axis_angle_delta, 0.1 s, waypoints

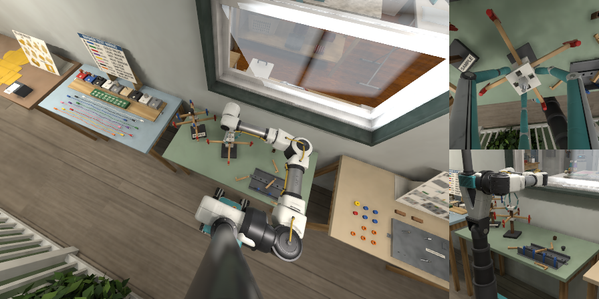R 484 171 251, 0 -1 -100, -63 -78 1, 65, tips 0 -42 199, 31 17 199, -35 20 199. Base. Camera 38 19 1178, 35 15 -92, 39 -92 0

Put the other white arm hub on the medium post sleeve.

position: 0.0 0.0 0.0; gripper: 7.4; thumb: 0.0 -0.5 0.0; index: 0.7 0.5 0.0; middle: -0.4 0.3 0.0
base: 0.0 0.0 0.0
